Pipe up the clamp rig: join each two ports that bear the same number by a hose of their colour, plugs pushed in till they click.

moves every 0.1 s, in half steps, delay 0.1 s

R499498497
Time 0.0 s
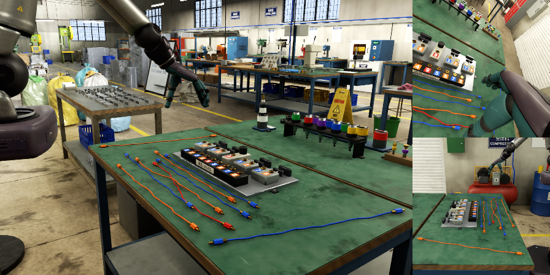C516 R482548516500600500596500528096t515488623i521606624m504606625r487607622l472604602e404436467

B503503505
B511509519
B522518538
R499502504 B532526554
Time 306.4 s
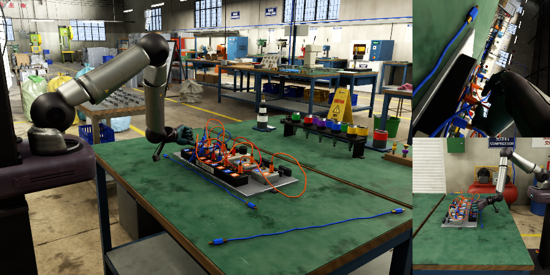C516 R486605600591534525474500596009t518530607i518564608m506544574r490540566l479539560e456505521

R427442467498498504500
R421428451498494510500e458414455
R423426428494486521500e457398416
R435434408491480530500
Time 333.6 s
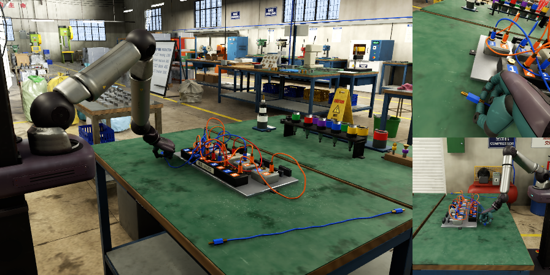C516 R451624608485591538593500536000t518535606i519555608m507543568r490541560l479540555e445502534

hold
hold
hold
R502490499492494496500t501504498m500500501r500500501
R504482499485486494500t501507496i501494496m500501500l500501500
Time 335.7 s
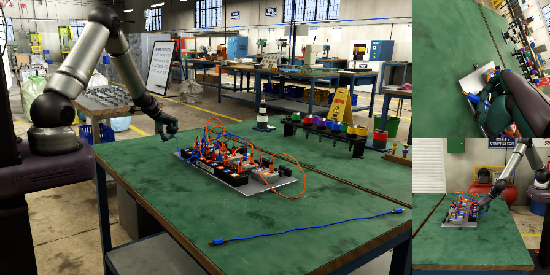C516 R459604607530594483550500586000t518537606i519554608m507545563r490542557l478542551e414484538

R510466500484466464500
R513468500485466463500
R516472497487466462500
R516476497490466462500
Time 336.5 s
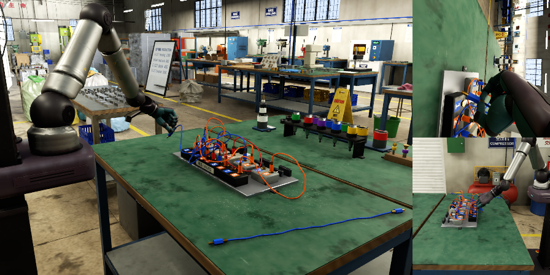C516 R465595608567573487518500598000t518537606i519554608m507545563r490542557l478542551e410483538

R522486498498466460500
R522486498501466460500
R522486498502466462500
R524488498504464461500
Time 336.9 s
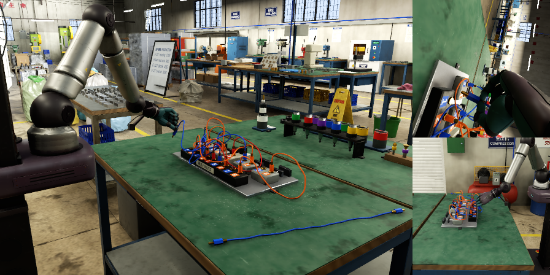C516 R470592608584554502498500600000t518537606i519554608m507545563r490542557l478542551e413484538

R531494500505464459500
R542508501507466461500
R553530508506474472500
R559546512505484483500t502513493i503488492m500500499r500501499
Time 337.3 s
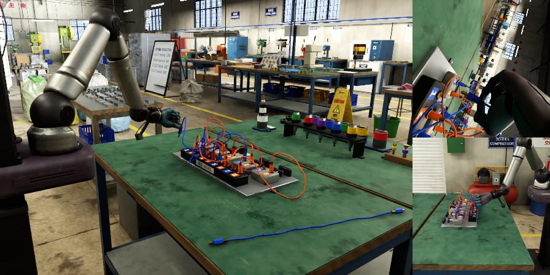C516 R475591609591536519479501598000t518537606i519554608m507545563r490542557l478542551e419490541

R552546509t501512494i502489493
R539536507
R527524504
R518518503500498500500
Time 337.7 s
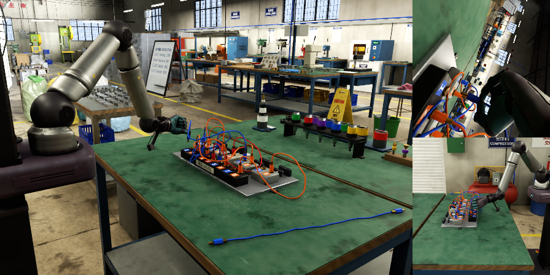C516 R483597611592531524475500597000t517537606i520554608m507545562r490543556l478542551e424496544

R511512501
hold
R503502497
hold
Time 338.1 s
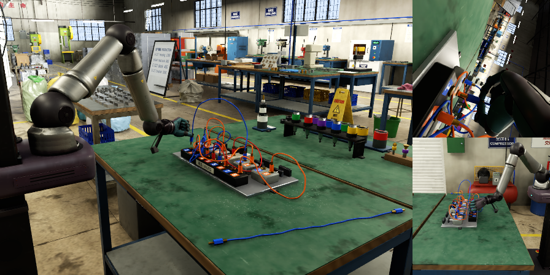C516 R485600612592531525474501597000t517537606i521554608m507545562r490543556l478542551e426499545

hold
hold
hold
hold
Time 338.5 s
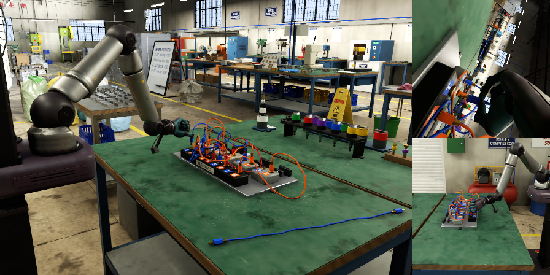C516 R485600612592531525474501597000t516537606i521554608m507545562r490543556l478542551e427499545

hold
hold
hold
hold
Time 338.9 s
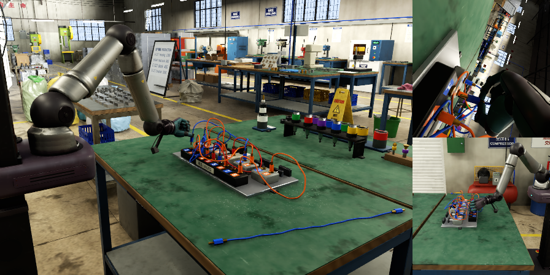C516 R485600612592531525474501597000t516537606i521554608m507545562r490543556l478542551e427499545

hold
hold
hold
hold
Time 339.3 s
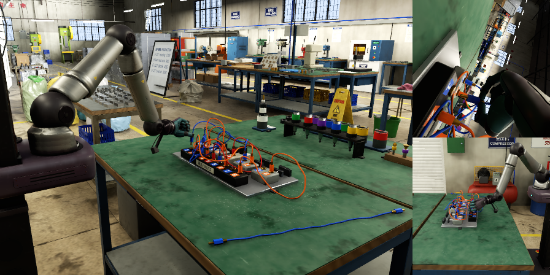C516 R485600612592531525474501597000t516537606i521554608m507545562r490543556l478542551e427499545

hold
hold
hold
hold
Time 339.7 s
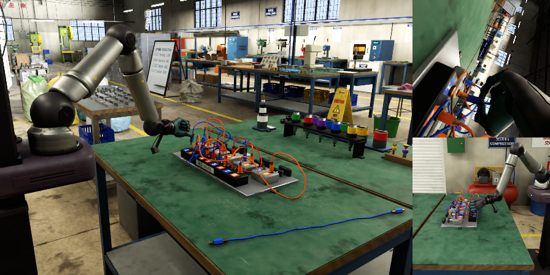C516 R485600612592531525474501597000t516537606i521554608m507545562r490543556l478542551e427499545

hold
hold
R500508500
R503518503
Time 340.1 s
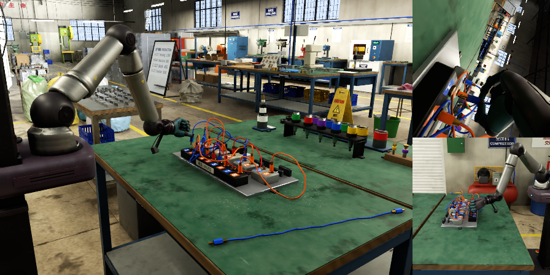C516 R485600612592531525474501597000t516537606i521554608m507545562r490543556l478542551e427499545

R503518503
hold
hold
hold
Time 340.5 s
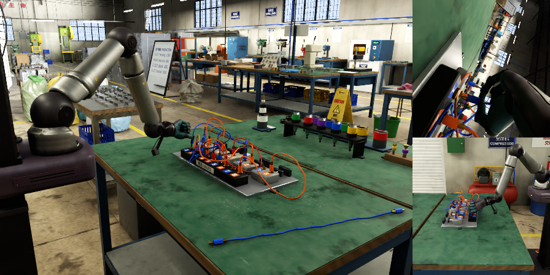C516 R486603612592531525474501597000t516537606i521554608m507545562r490543556l478542551e427501547

hold
R502500499503500500500
hold
R502504499
R499506498
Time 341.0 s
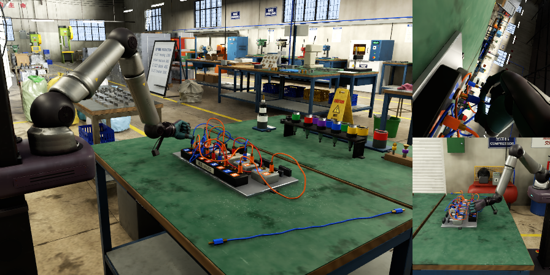C516 R486603613592531525474500597000t516537606i521554608m507545562r490543556l478542551e428502547

R499508498
R499508498
R498508494
R497504490498500501500
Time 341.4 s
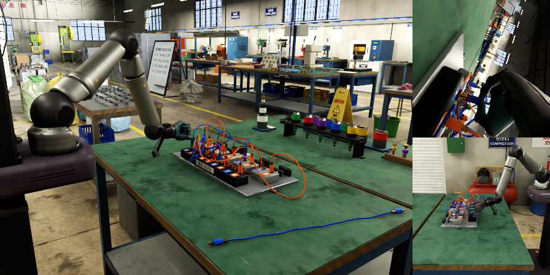C516 R486604613592531525474499597000t516537606i521554608m507545562r490543556l478542551e428503548

R494504487
R495504484498500504500t504514492i501486491
R493506482t504517490i502484489
R493506482498500504500t504519488i503482487
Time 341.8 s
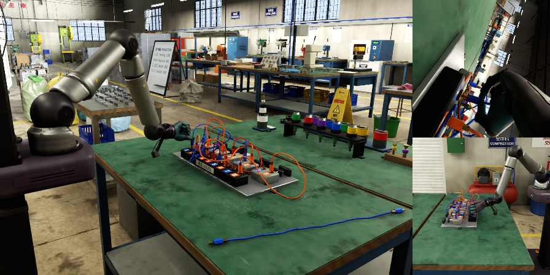C516 R485604612592531525474500597000t516537606i520554608m507545562r490543556l478542551e428502547

R493506482498500504500t504521486i504480485
R493506485498500504500t505523484i505478483
R494506487t505524483i506477482
Rt505524482
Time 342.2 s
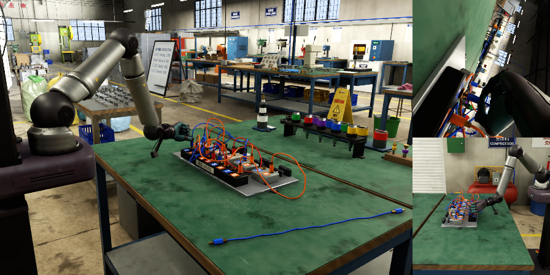C516 R485604610591533525474499597000t517538606i519554608m507545562r490543556l478542551e428501546

Ri506476481
hold
hold
R494512492t505526480i506475479
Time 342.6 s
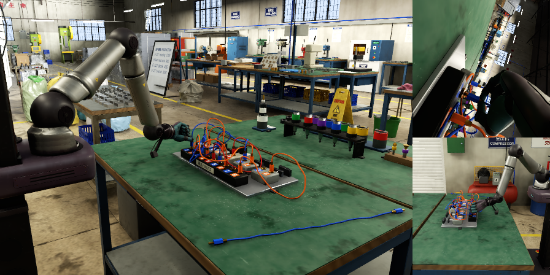C516 R485604610591533525474499597000t517538606i519554608m507545562r490543556l478542551e428501546

R492516491
R493522488
R493520488i507474478
R494524487
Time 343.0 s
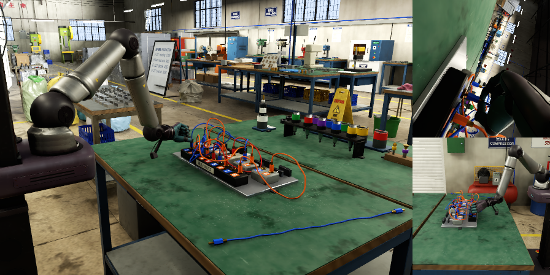C516 R484605609591533525474499597000t517539606i519555609m507545562r490543556l478542551e429502547

R495528488
R493530488
R493532488
R495526488
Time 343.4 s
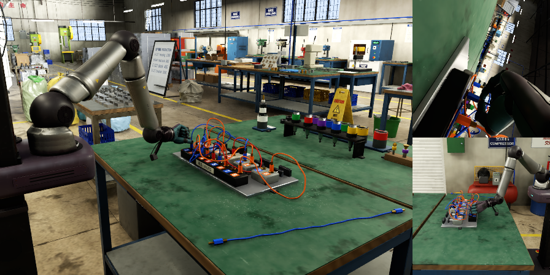C516 R484607609591532525474498597000t517539606i519555609m507545562r490543556l478542551e429503547

R497528487
R497528490
R498528491
hold
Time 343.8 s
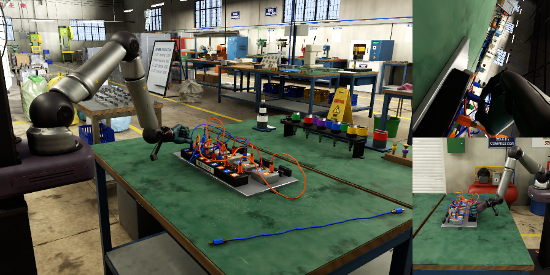C516 R484607609591532525474498597000t517539606i519555609m507545562r490543556l478542551e429504548

hold
hold
R496520493t505523482i506475480m500500501r500500501
R495514494t503512491i503487490m500499505r500498503l500500501e506500498
R495506497t501497498i500503497m500499509r500499505l501499504
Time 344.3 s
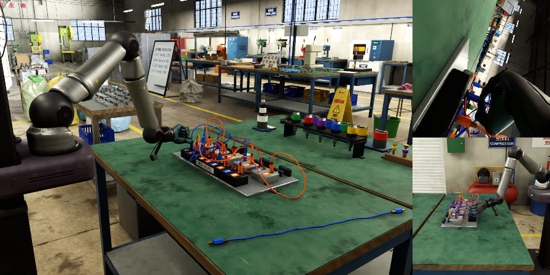C516 R484607609591533525474498597000t517539606i519555609m507545563r490543556l478542551e429504547

R493500498t501491501i499509499m500499509r500498505l501498505
R493498498t501489503i499510500r500499504
Rt501490503i499509501r500500502
R499494498t500497500i499503501m499500502r500500502l500500502
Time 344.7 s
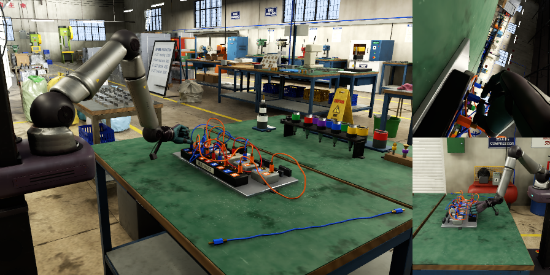C516 R484607609591534524474500597009t518530607i518564608m507543573r490541562l478540556e429503547

Rt500501499i500499500r500500502
Rr500500502l500500502
Rr500500502
R497498497
R482492491
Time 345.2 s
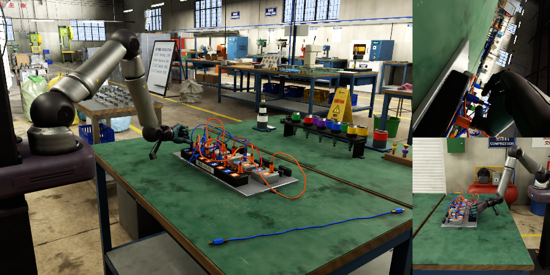C516 R484607610591534525474500597009t518529607i518565608m506543574r490541565l478540559e429502547

R463482486l501499501
R448470483
R437458479
R430442465498498504500
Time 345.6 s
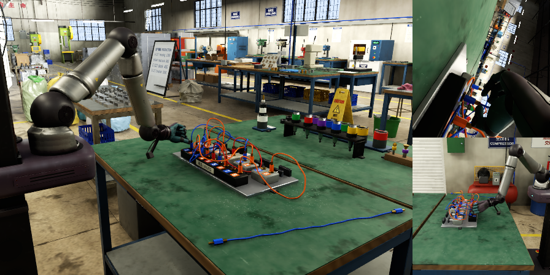C516 R478604608591534525474500597009t518530607i518565608m506543574r490541566l479539560e425498546

R428428443498494510500
R439426413494486521500
R458434385491480530500
R478446366486476537500
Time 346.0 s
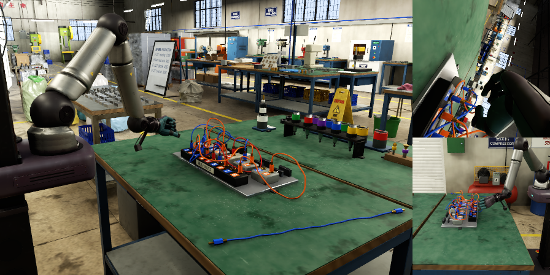C516 R468594600587540528470500595009t518530607i518565608m506543574r490541566l479539560e421484534

R492458354485474541500
R504470350480476542500
R515480345480482542500
R531494345479490541500
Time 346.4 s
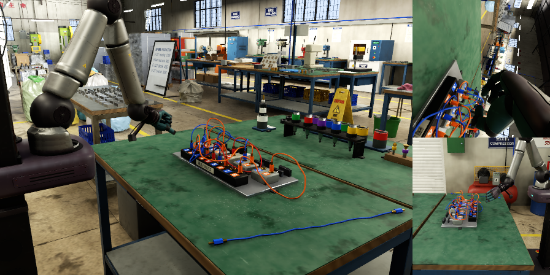C516 R466588579573559535457499590009t518530607i518565608m506543574r490541566l479539560e423471511

R542506346479496541500
R553514350478500539500
R559518351478504539500
R562520354479506538500
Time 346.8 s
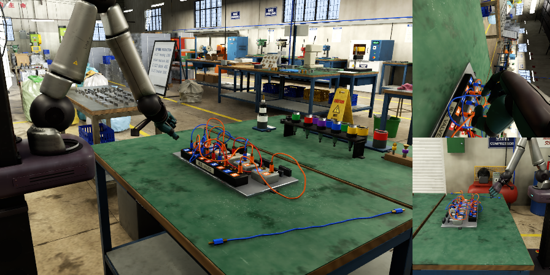C516 R471589556557576530455499589009t518530607i518565608m506543574r490541566l479539560e425468497

R562522354479506538500
R560522355480506539500
R560522355480506539500
R557522355480506539500
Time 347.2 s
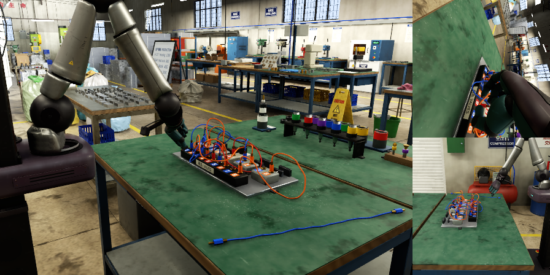C516 R480593534542589521458499591009t518530607i518565608m506543574r490541566l479539560e431471492

R557522355480506539500
R556522356480506539500
R558522357480506539500
R557522358482506538500
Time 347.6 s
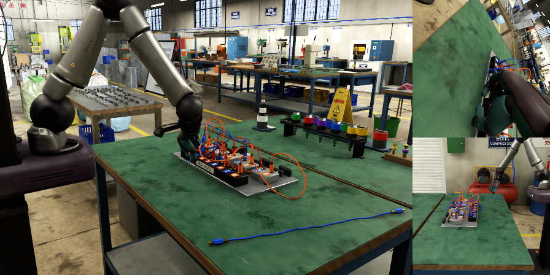C516 R487596515525596512460499592009t518530607i518565608m506543574r490541566l479539560e438475491

R557522358482506538500
R557524358483506540500
R558528359483504540500e589590463
R557534361485504538500e590600455
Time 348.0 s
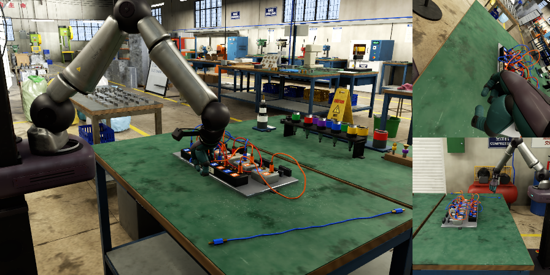C516 R497600490502600502464499593009t518530607i518565608m506543574r490541566l479539560e455488487

R555538362485504538500e586612448
R556540364485506538500e583624440
R555544365485506538500
R556550366485506535500
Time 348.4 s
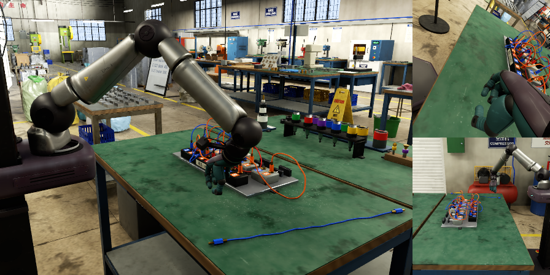C516 R505606468481598494466499594009t518530607i518565608m506543574r490541566l479539560e468506478

R551556373487504534500
R540566400489504527500
R525570433492502519500
R512556467
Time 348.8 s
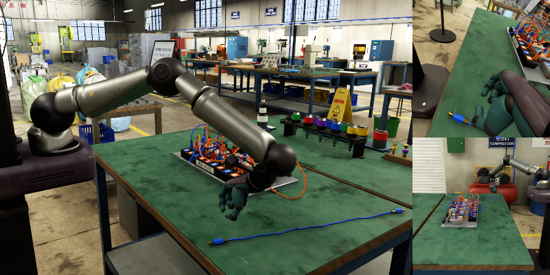C516 R512615449463592489469499595009t518530607i518565608m506543574r490541566l479539560e475530466

hold
hold
hold
hold
